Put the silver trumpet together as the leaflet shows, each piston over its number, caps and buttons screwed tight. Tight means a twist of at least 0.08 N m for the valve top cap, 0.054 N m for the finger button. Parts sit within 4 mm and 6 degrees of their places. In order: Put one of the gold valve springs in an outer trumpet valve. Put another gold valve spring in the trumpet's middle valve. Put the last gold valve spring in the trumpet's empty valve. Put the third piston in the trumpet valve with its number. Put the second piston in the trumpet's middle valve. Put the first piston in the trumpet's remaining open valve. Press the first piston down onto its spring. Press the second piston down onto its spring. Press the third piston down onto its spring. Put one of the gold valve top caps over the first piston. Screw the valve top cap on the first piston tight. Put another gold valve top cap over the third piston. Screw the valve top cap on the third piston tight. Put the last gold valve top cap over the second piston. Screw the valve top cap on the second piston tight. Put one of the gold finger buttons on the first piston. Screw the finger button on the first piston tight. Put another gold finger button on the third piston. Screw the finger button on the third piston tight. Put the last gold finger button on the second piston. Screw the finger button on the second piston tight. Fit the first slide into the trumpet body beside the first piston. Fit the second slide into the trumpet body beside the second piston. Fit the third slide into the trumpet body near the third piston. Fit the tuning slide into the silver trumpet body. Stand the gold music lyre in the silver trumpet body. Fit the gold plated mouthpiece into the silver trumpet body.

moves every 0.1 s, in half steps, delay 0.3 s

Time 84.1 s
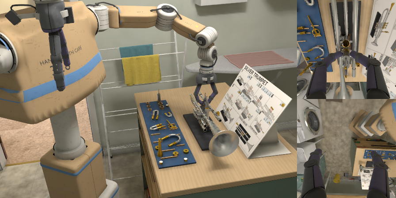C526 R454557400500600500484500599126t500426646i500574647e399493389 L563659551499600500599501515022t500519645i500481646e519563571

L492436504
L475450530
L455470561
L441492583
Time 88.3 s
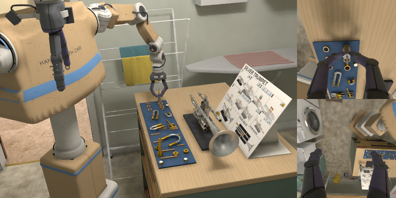C526 R455557400500600500484500599126t500426646i500574647e400493389 L510685630500600500599500516010t500515646i500488645e485565614

L518444472
L535442447
L551442425
L559444413
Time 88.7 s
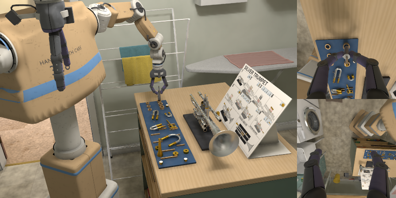C526 R454557400500600500484500599126t500426646i500574647e400493389 L512676627500600500599500516009t500514645i500488645e480560617

L562446407
L562450407
L562452405
L564454403
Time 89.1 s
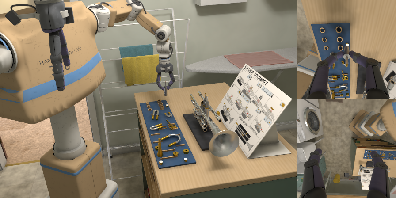C526 R455557400500600500484500599126t500426646i500574647e400493389 L523665612500600501599500516009t500514645i500488645e483560616

L564458403
L564460403
L564462403
L564466403e573492419
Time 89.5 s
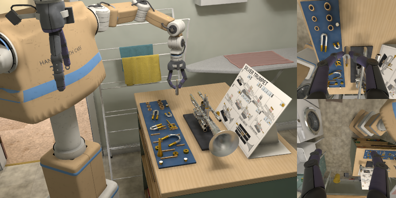C526 R455557400500600500484500599126t500426646i500574647e400493389 L539655589500600500599500516009t500514645i500488645e495561607

L560472407e571476411
L555478417e555478413
L545488431e547484419
L527500458e529490442
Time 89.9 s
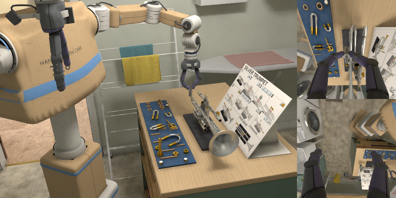C526 R455557400500600500484500599126t500426646i500574647e400493389 L552649570499600500599501516009t500514645i500488645e510560591

L514506480
L502506492
L498502496
hold
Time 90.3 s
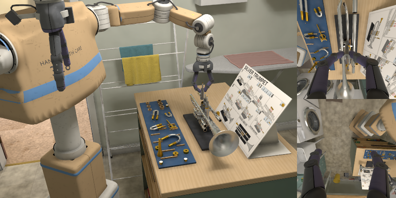C526 R455557400500600500484500599126t500426646i500574647e399493389 L561648558499600500599500516009t500514645i500488645e517557579

hold
hold
hold
hold
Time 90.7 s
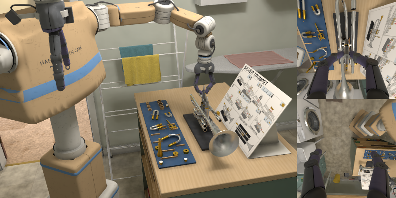C526 R454557400500600500484500599126t500426646i500574647e400493389 L562649557500600500599500516009t500514645i500488645e517558578

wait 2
L496500500496502498500
L494506502492502498500
L494508502494502498500
L496510500
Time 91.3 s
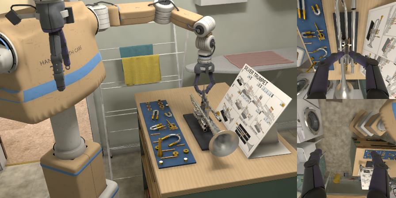C526 R455557400500600500484500599126t500426646i500574647e400493389 L562649557500600500599500515009t500514645i500488645e517558579

L496514498
L496518498
L496518498
L496518500
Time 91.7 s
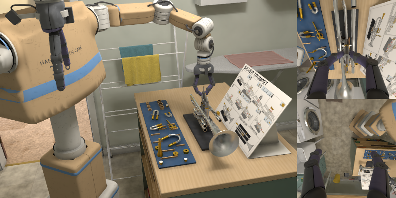C526 R454557400500600500484500599126t500426646i500574647e400493389 L561652558501600496599500514009t500514645i500488645e516560580

L496522500
L496524500
L496518502
hold
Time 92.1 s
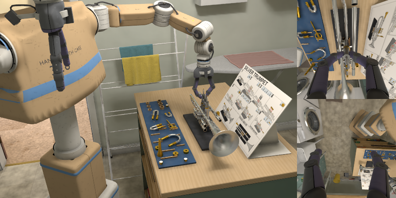C526 R454557400500600500484500599126t500426646i500574647e400493389 L561655557501600496599499514009t500513645i500488645e516562579

hold
hold
Lt500480490i500530483
L496506500t500493497i500511496
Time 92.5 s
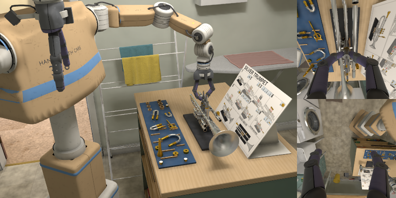C526 R454557400500600500484500599126t500426646i500574647e400493389 L561657557501600496599499514009t500513645i500488645e516562579

L496504500t500501500i500499500
Lt500503500i500497500
Lt500504500i500496500
L496496500502500500500t500518500i500482500
Lt500529501i500469500
L496496498504498500500t500536501i500463501
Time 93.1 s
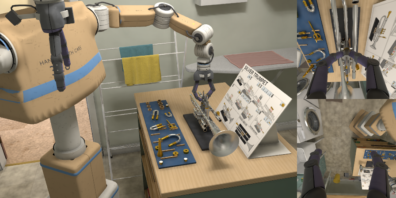C526 R455557400500600500484500599126t500426646i500574647e400493389 L561658558501600497599500514018t500518645i500483646e516563579

L496500500t500526500i500472500
L496502500504500500500t500514500
L496506500504500500500
L496514500i500498500
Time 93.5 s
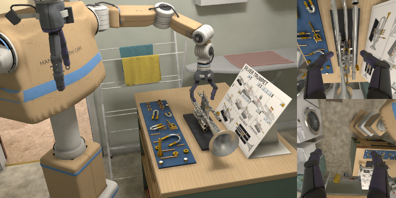C526 R454557400500600500484500599126t500426646i500574647e400493389 L561659558501600499599500515094t500556646i500446647e517563578

L496522500
L496526498
L496528498
L496530498500500500500
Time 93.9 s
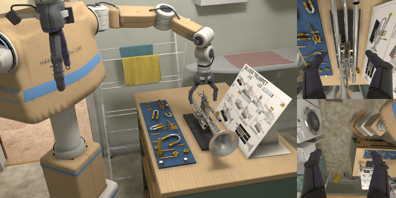C526 R455557400500600500484500599126t500426646i500574647e400493389 L561663558500600500599500515100t500559646i500442646e517565576

L496530500
L498528500
L496530500
L494536500
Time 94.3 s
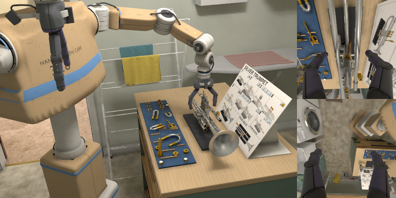C526 R455557400500600500484500599126t500426646i500574647e400493389 L561669558500600500599500515100t500559646i500442647e518570573

L494544502
L494546504
L494542504
L494536502
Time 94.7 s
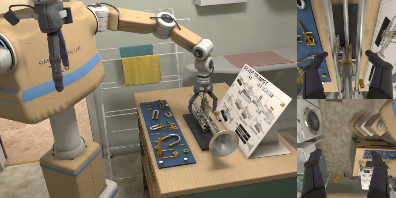C526 R454557399500600500484500599126t500426646i500574647e400493389 L561675558500600500599500515100t500559646i500442647e518574569

L494524502
hold
hold
hold
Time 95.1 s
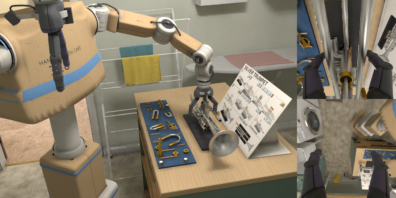C526 R454557399500600500484500599126t500426646i500574647e400493389 L562679558501600500599499515100t500559646i500442647e517577567

L492502504
L492482504
L494452500
L496432496
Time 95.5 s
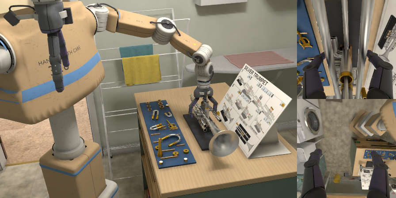C526 R454558399500600500484500599126t500426646i500574647e400493389 L561679558500600500599500515100t500559646i500442647e517577567

L498448476
L501478458
L501506464
L500522482
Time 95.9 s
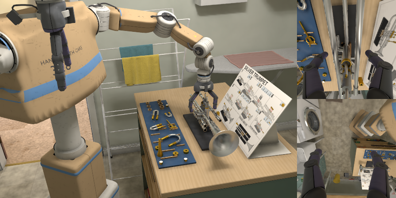C526 R454557400500600500484500599126t500426646i500574647e399493389 L562670556501600500599499515100t500559646i500442647e518570572

L498530496
L494536504
L492540504
L494542504
